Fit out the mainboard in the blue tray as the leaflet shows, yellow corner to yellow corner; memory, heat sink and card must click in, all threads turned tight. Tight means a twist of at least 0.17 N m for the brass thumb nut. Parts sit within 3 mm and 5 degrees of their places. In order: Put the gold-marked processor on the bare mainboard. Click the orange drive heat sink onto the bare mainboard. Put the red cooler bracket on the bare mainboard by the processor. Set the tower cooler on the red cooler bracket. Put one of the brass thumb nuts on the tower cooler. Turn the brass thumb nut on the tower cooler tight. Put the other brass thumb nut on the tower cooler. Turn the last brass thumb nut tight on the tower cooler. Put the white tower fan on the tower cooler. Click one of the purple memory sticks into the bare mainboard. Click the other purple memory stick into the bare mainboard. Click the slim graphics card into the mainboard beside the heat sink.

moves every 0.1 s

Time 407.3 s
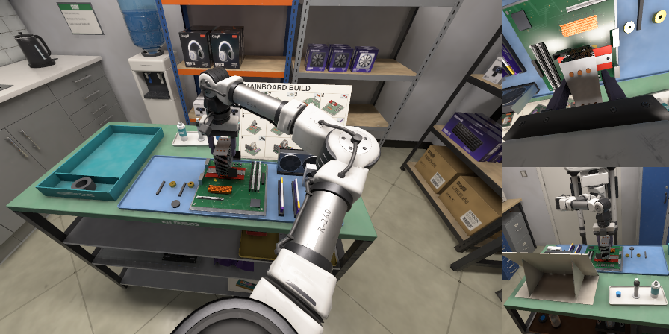C543 R474603380501600500400501510058e541557321 E489543

R497465499501512498500
R495464498502525498500
R487474496505536498500
R480488494507544497480
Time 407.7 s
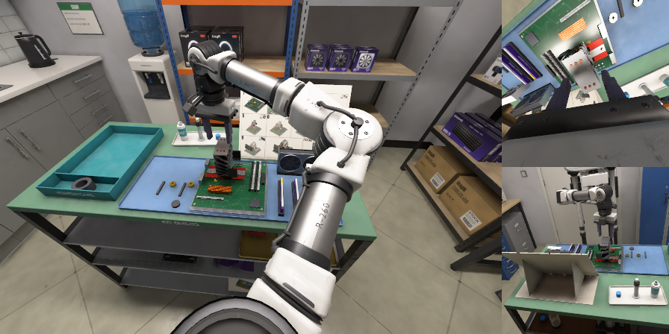C543 R471589380504600503409502542058e537548320 E489543

R477500493507548498500
R477507493508549500500
R480510493509550501500e490499505
R482511494510550502500e491503506
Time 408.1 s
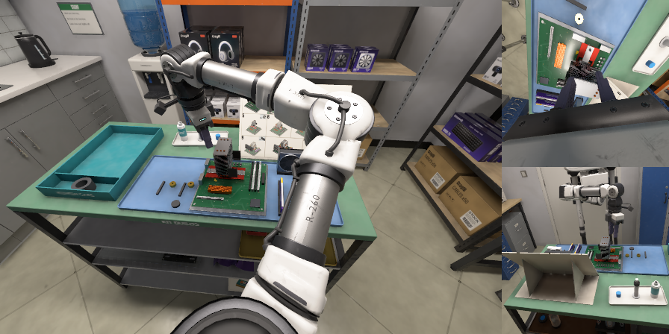C543 R462591377510599510460495592038e531543321 E489543

R483512495509550503500e489498504
R483511494509549503500e488501506
R485512495510549503500e488507509
R485514495511549504500e487504508
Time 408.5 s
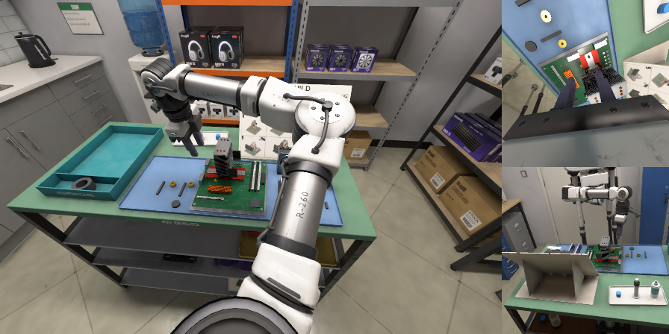C543 R455596374516598515532481593038e526544324 E489543

R487514495511550504500
R487514495512549504500
R488516496513549504500
R490518497513549504500e485508508
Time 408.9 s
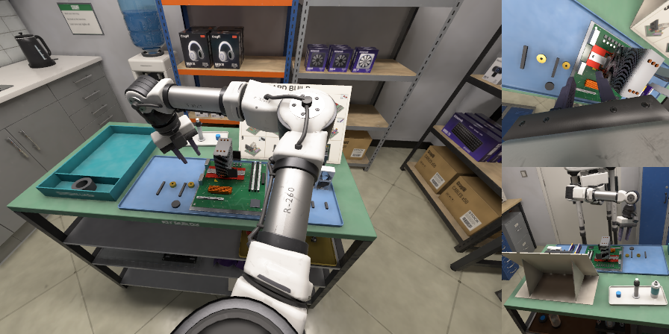C543 R449603372523596519586471543038e520543326 E489543

R491519497514548504500e486517511
R492520497515548504500
R493521497516548503500
R494522497517547502500
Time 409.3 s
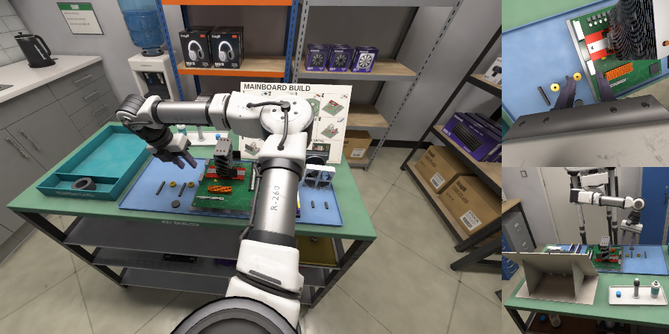C543 R446612371532593520592475469038e513547330 E489543

R496525498518546501500
R497527498519544501500
R499526499518538501500
R500522499515529501500e487505503
